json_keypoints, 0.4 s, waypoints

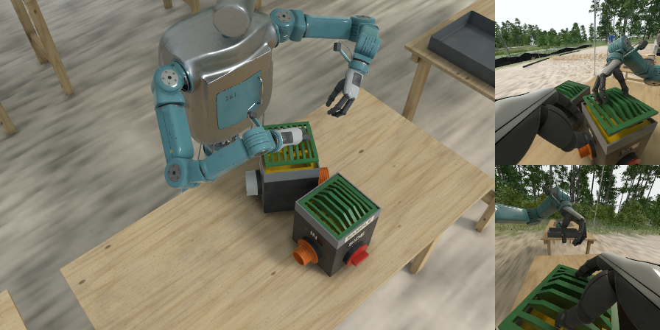R 444 -34 283, -48 35 -80, 52 85 7, 78, tips 16 1 125, 21 90 126, 4 98 126. L 457 139 320, -28 -51 -81, -85 53 -4, 24, tips 16 -27 124, 21 -67 126, 4 -66 125. Base. Camera 1172 -736 1397, -51 37 -78, 62 78 -3
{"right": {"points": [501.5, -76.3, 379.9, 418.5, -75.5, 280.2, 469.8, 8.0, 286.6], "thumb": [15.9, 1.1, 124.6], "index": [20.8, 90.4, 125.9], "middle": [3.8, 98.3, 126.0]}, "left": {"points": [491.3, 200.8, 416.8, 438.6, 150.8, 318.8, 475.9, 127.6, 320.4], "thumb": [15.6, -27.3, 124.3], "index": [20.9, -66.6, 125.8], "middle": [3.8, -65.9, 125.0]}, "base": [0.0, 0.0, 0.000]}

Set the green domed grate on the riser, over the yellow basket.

{"right": {"points": [498.5, -75.0, 359.9, 421.5, -71.1, 258.8, 466.1, -0.3, 262.2], "thumb": [17.0, 21.2, 124.6], "index": [20.3, 81.6, 126.5], "middle": [5.3, 85.4, 126.2]}, "left": {"points": [491.1, 200.8, 416.9, 438.3, 150.9, 318.8, 475.9, 127.6, 320.5], "thumb": [15.6, -27.5, 124.3], "index": [20.9, -66.7, 125.8], "middle": [3.8, -65.9, 124.9]}, "base": [-0.1, 0.0, 0.000]}
